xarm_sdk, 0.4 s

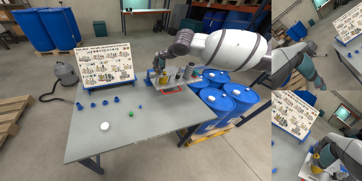R 744 -307 272, 5 0 -100, 100 3 5, 21, tips 21 37 153, 33 79 154, 8 78 154. L 636 544 434, 1 0 -100, -100 -1 -1, 119, tips 21 14 152, 30 -130 154, 6 -130 154. Base. Head -14 44. Camera 219 -20 646, 70 -18 -69, -24 -97 0
right.set_servo_cartesian([744.1, -307.0, 272.1, 177.4, 0.1, 92.0])
right.set_gripper_position(149)
right.move_thumb(21.1, 37.2, 153.2)
right.move_index(33.4, 78.7, 154.3)
right.move_middle(8.3, 78.2, 154.1)
left.set_servo_cartesian([635.5, 544.0, 433.6, -179.7, -0.1, -89.6])
left.set_gripper_position(850)
left.move_thumb(21.4, 13.5, 151.9)
left.move_index(29.9, -129.6, 153.6)
left.move_middle(5.8, -130.1, 154.5)
base.move(0.0, 0.0, 0.0)
head.move(-14.1, 43.9)

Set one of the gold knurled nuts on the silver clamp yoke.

right.set_servo_cartesian([743.8, -307.0, 267.7, 177.3, 0.1, 92.0])
right.set_gripper_position(43)
right.move_thumb(22.2, 47.3, 150.9)
right.move_index(32.7, 73.7, 153.5)
right.move_middle(9.0, 73.7, 152.0)
left.set_servo_cartesian([635.5, 544.1, 433.5, -179.6, -0.1, -89.6])
base.move(0.2, 0.0, 0.0)
